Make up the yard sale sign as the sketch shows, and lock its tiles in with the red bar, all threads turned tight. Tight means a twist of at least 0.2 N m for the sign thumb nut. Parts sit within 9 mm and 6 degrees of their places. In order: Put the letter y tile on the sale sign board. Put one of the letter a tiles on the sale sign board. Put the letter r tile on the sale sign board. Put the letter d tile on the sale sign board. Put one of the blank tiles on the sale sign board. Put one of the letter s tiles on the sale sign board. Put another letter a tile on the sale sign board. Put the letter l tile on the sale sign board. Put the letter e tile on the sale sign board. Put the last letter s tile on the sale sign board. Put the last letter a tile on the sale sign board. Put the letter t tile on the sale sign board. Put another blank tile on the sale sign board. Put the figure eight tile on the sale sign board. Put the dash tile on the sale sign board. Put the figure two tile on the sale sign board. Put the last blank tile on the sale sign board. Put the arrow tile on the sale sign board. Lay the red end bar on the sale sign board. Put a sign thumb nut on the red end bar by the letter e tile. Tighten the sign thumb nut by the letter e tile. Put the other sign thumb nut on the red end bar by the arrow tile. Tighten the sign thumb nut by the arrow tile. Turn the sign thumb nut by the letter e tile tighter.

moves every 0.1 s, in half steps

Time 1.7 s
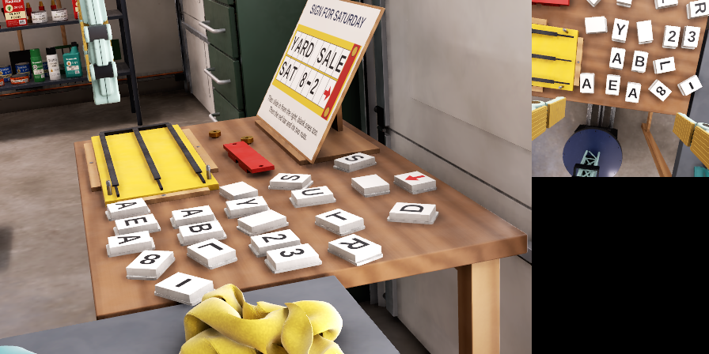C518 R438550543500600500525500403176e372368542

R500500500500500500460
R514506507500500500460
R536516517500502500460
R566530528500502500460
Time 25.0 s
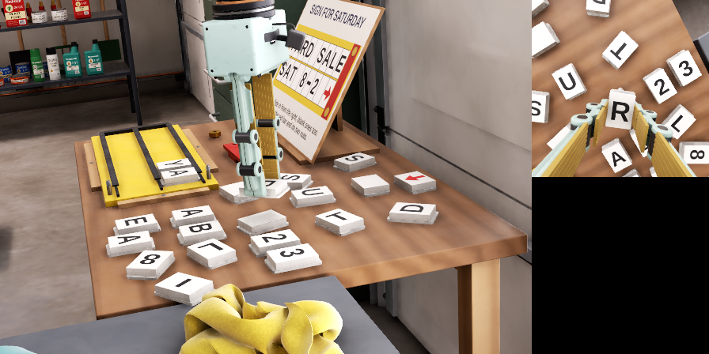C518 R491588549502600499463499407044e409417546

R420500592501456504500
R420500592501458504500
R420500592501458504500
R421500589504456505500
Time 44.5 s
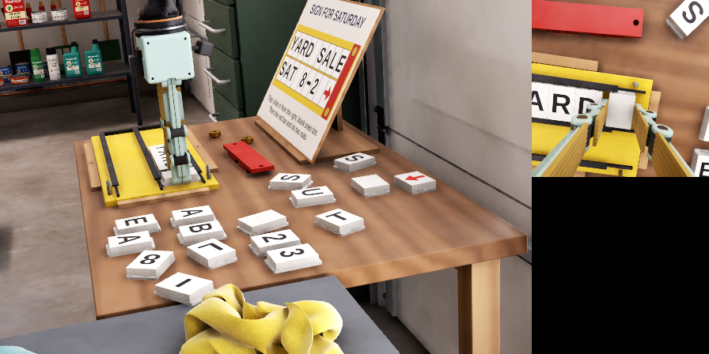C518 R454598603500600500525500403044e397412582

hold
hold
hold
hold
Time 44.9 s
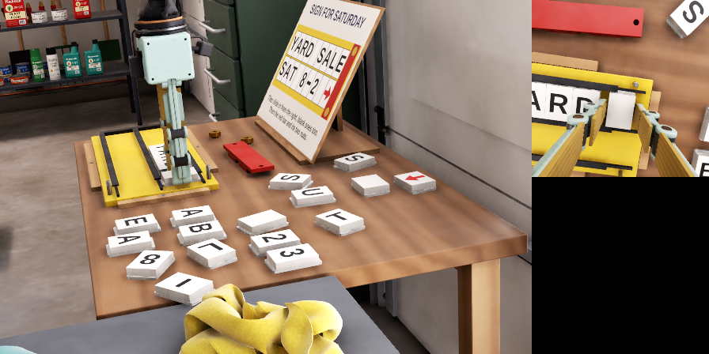C518 R454598603500600500525500403052e397412582

R500490500
R500474500
R506460498500490500500
R520458496500474500500
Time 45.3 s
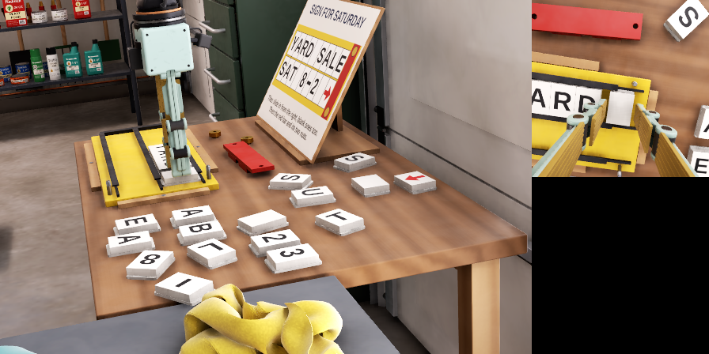C518 R454593602501600500528500404052e394409581

R533468493500454500500
R545486491498438501500
R551498488498428501500
R552502487500426500500
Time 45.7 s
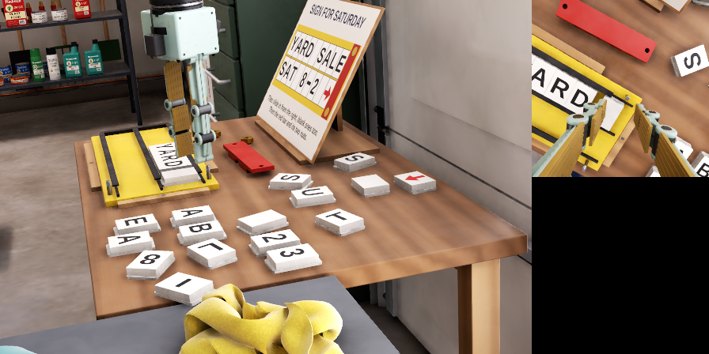C518 R463589600500600499566500425052e396410578

R552500487502426499500
R553500489502424499500
R553502489500422497500
R555502487500422497500
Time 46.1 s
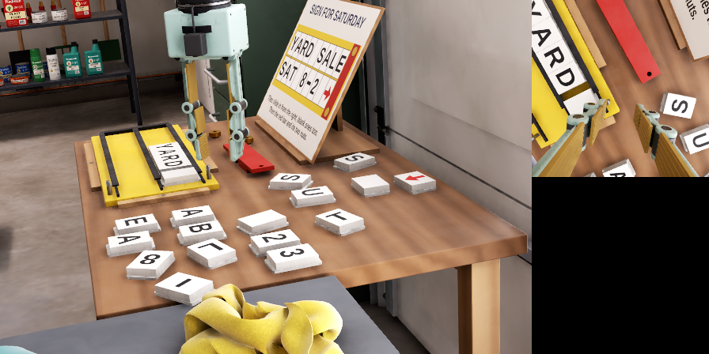C518 R475589598499600500596501473052e402415575

R555500487500422497500
R555500487500422497500
R555500487500424497500
R555500487500424497500
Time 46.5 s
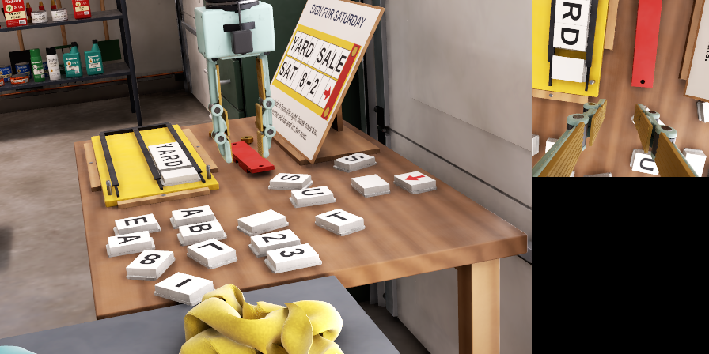C518 R487589595499600500595501532052e407420573

R555502487500422497500
R553502489500422497500
R551500488500426497500
R546504489500436497500
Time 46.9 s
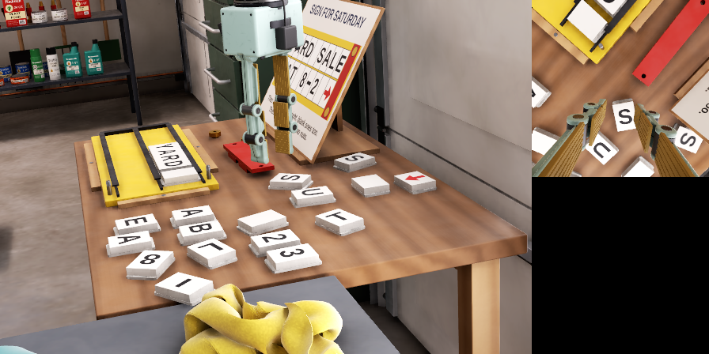C518 R498589592499600500562501579052e413427571

R535518491500452497500
R522532495500470497500
R510534497500486497500
R502522499
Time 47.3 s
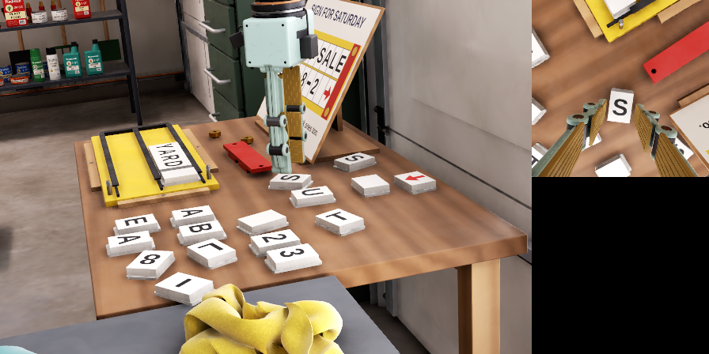C518 R504594591499600500539500592052e417433570

R498512501
hold
R500500500
hold
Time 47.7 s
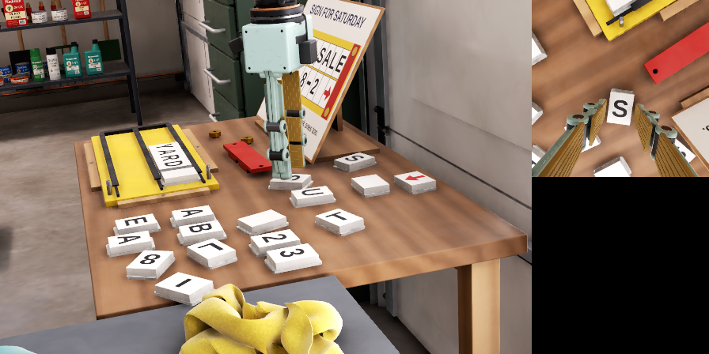C518 R503596591500600500540500592052e417433571

R500502500
R500512500
R500522500
R501524502
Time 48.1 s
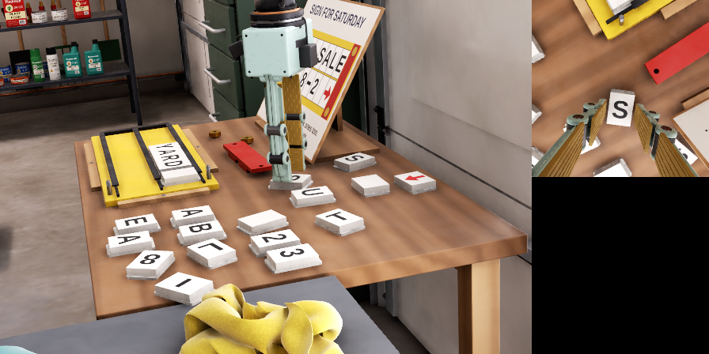C518 R503598591500600500540500592052e418435571

R501518502
hold
hold
hold
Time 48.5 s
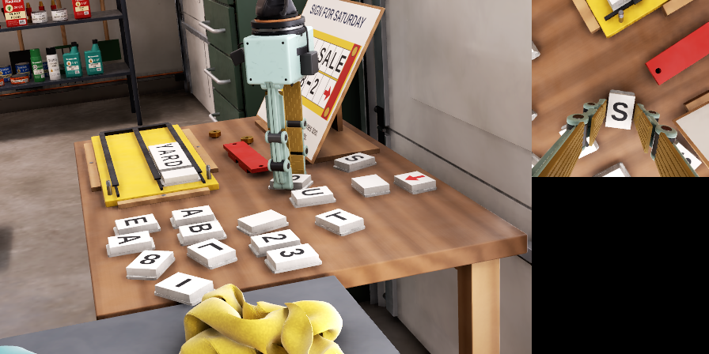C518 R504600591500600500540500592052e419436571

hold
R500500500500500500482
hold
hold
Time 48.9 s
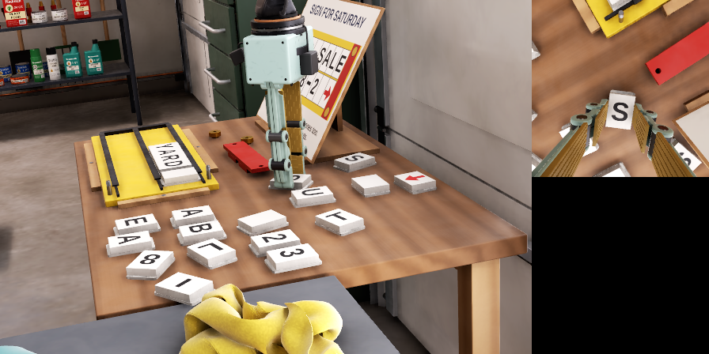C518 R504600591500600500540500592044e419436571

hold
R500496500
R500482500
R499464498500504500500
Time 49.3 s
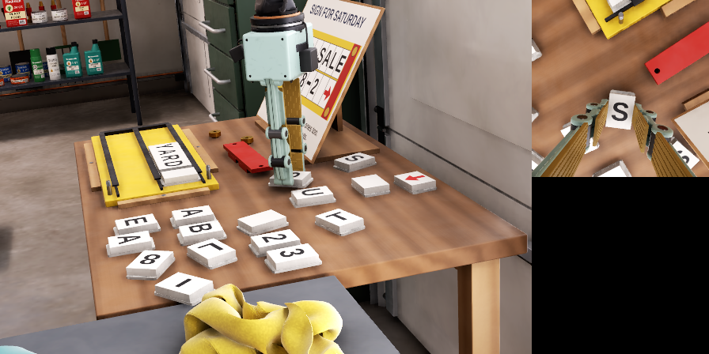C518 R504598591500600500540500592044e418435571

R487452498500520500500
R473452496500540500500
R462462496500558500500
R454470495500570503500
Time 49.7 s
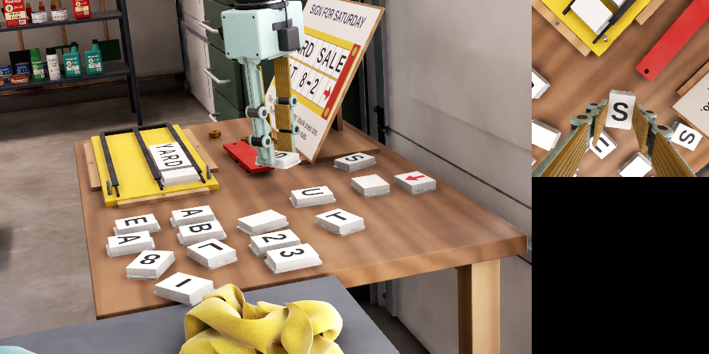C518 R497589590502600501569498573044e412426570

R451484495500576503500
R451494495500578503500
R451500495500578503500
R449500493500578503500
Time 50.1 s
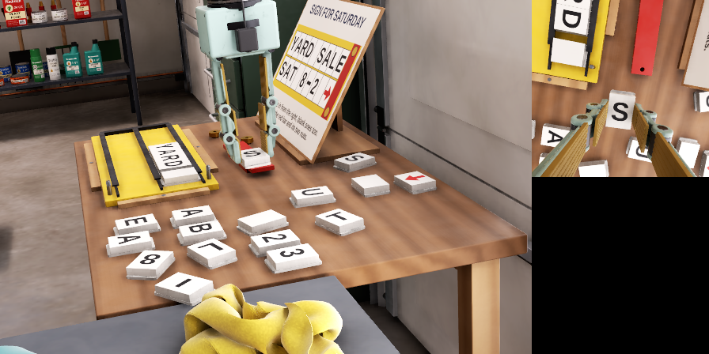C518 R487588589502600500598498522044e406418570

R448498494500578503500
R449500496500578503500
R451502495501576504500
R451500495501576504500
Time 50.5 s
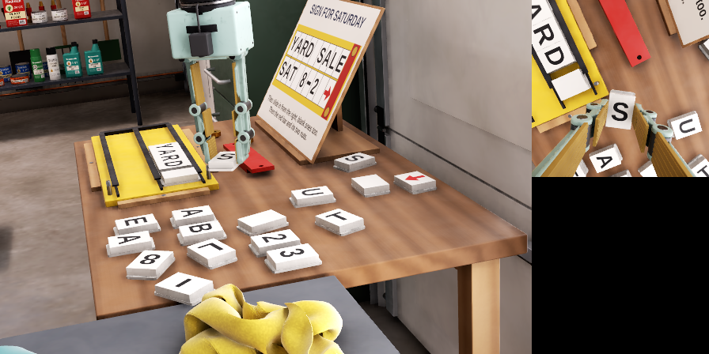C518 R476587588501600500593499464044e402413570

R449498493500578503500
R451500495500578503500
R451498495500578503500
R452500496500574503500
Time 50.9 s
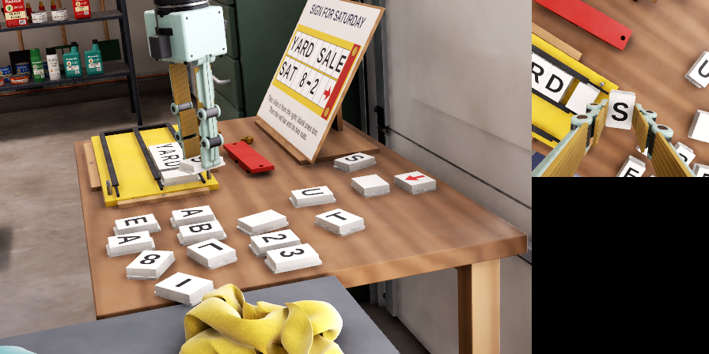C518 R465587587501600500557499418044e397408569

R455502496500568503500
R466516494500552503500
R479530497500534503500
R490540498500516503500
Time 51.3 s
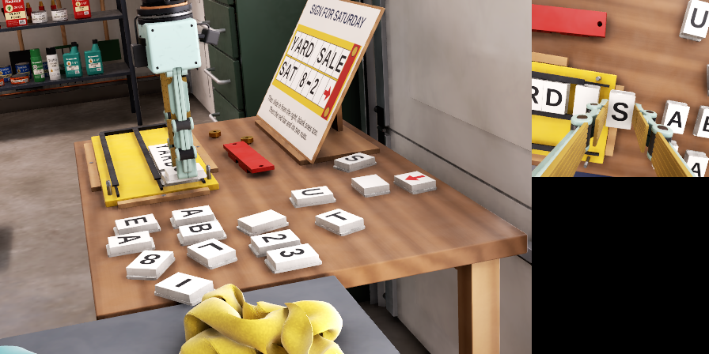C518 R458592586500600500526500403044e396407570

R497536500
R500522500
hold
hold
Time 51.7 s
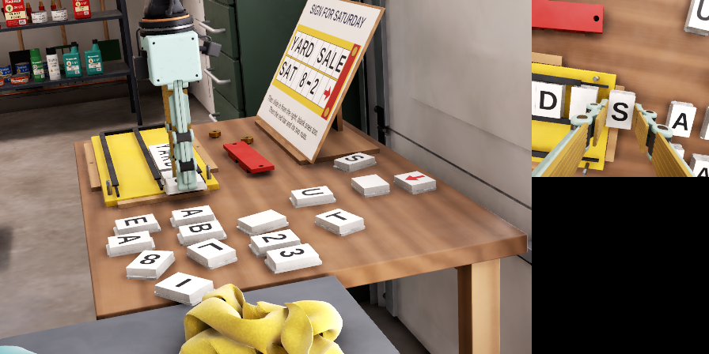C518 R458596586500600500525500403044e399411571

hold
R500506503500502500500
R498510507
R496508517
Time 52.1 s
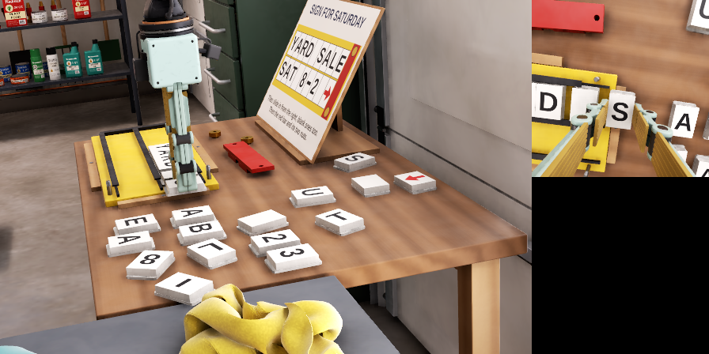C518 R458597587499600500524500403044e400411571

R493502529
R489502546
R486504557
R484504558
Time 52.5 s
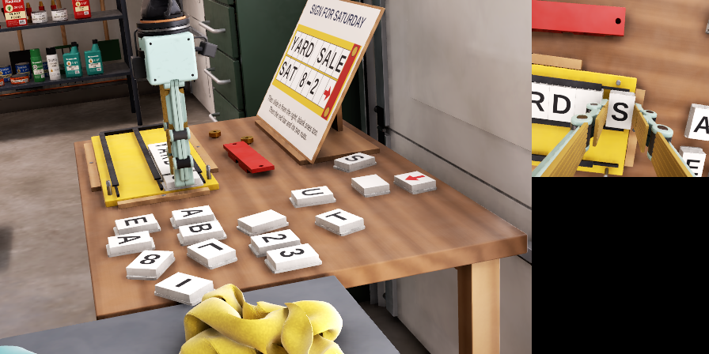C518 R456597597500600499524499403044e398412577

R486504549
R492502528
R498502510
hold
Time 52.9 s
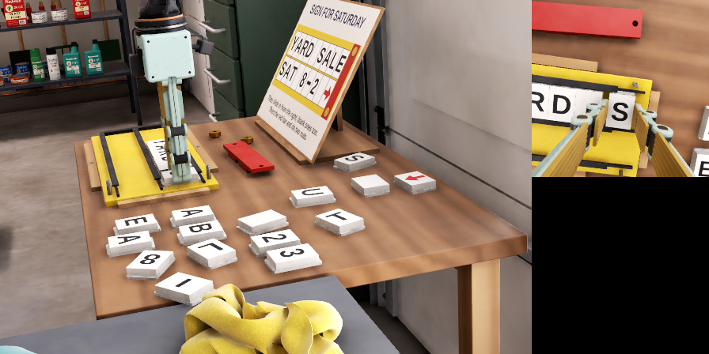C518 R454597603500600499525499403044e397412582

hold
R499504498500500500510
R499504498500500500508
hold
hold
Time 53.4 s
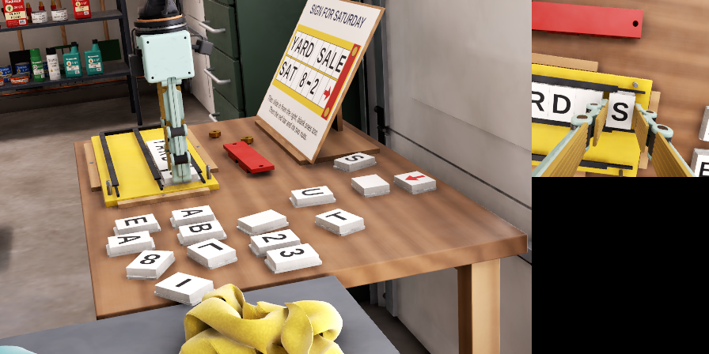C518 R454597603500600500525500403044e397412582

hold
hold
hold
R500498500
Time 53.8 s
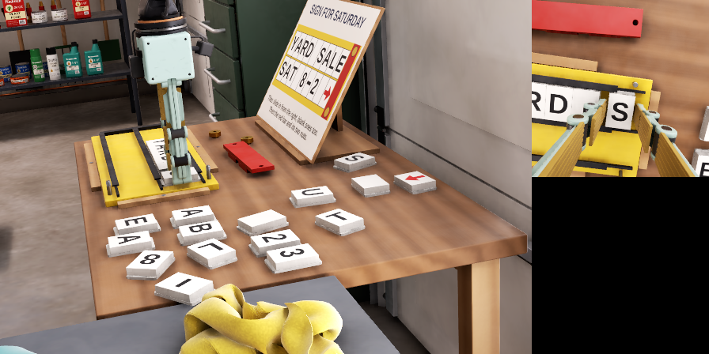C518 R454598602500600500525500403052e397412582

R500490500
R500474500
R504462486
R509458464
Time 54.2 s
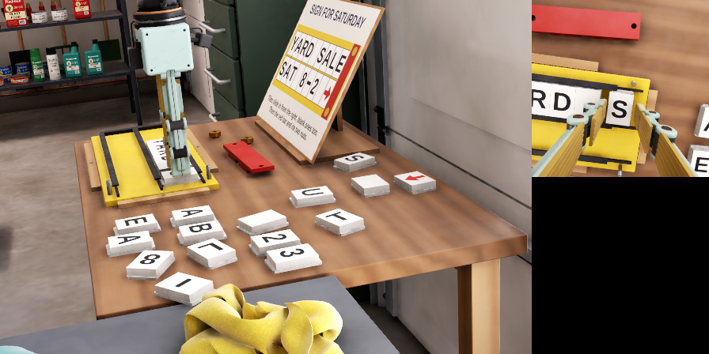C518 R454593602500600500525500403052e395409580

R515468432
R520486404500502500500
R526498386
R525502381
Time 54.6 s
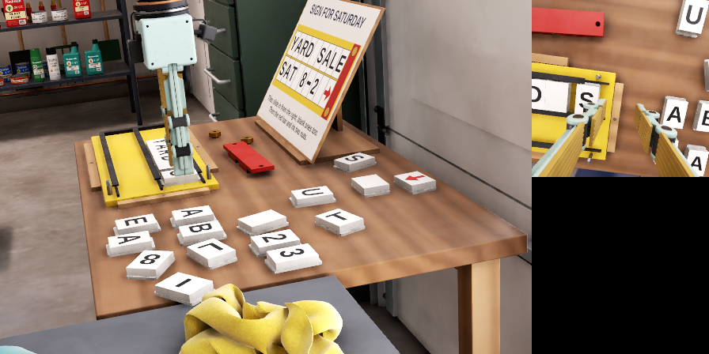C518 R458589582500600501524501403052e395406567

R523500388
R522500397
R518510416
R512526443
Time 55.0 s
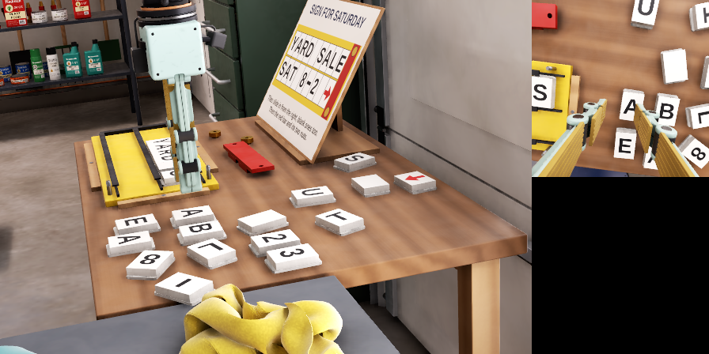C518 R463589560500600502524502403052e398406552

R505536469
R502530487
R502520499
hold
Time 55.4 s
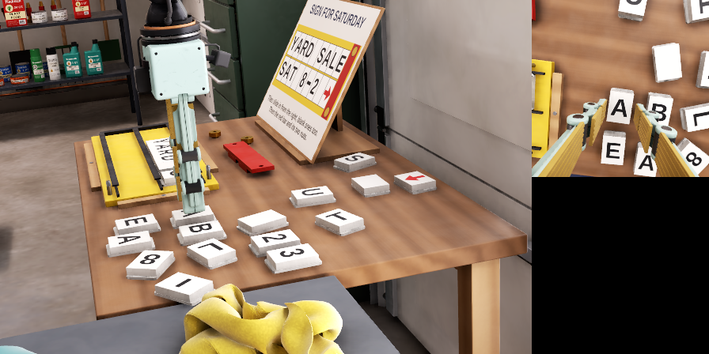C518 R464596556500600501524501403052e402410550

hold
R498498501
hold
R500500500500502500500
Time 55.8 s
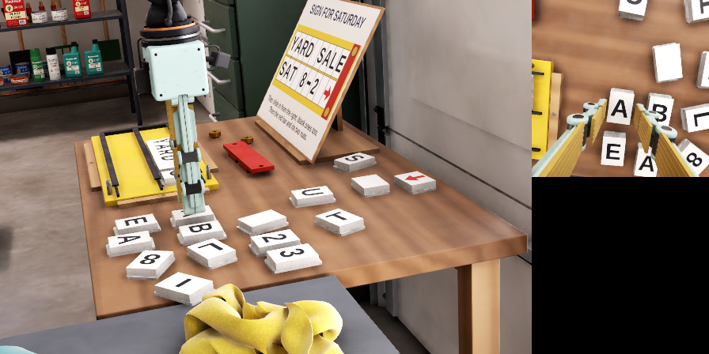C518 R464596556500600500524500403052e402410551

R500502500
R500512500
R500522500
R500524500
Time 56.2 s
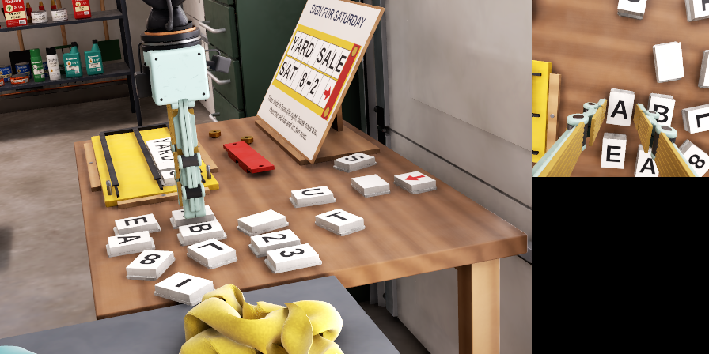C518 R464598556500600500523500403052e404412551

R500518500
R500510500
R500504500
hold
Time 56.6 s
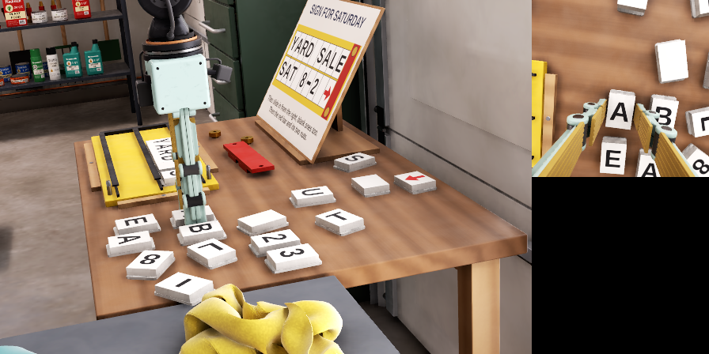C518 R464601556500600500523500403052e405414551

hold
R500500500500500500482
hold
hold
hold
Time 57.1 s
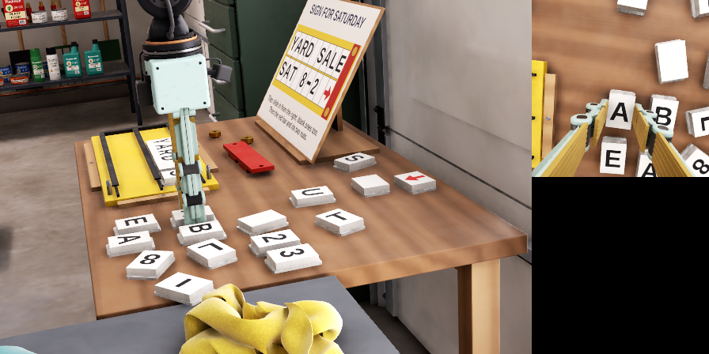C518 R464601556500600500523500403044e405414551

R500498500
R500482500
R498466504
R495454522
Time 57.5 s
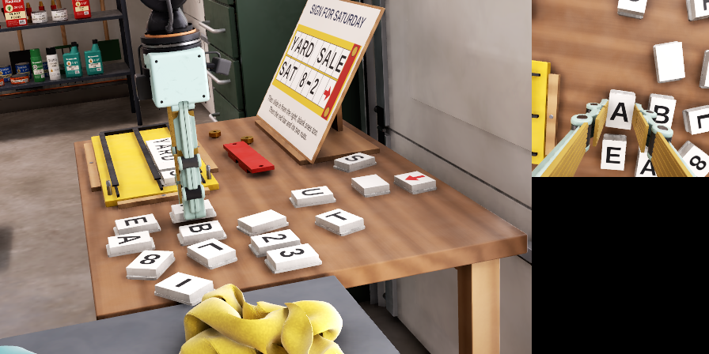C518 R463597557500600500523500403044e403411551

R492452546
R485458575498498501500
R481470595
R481486598
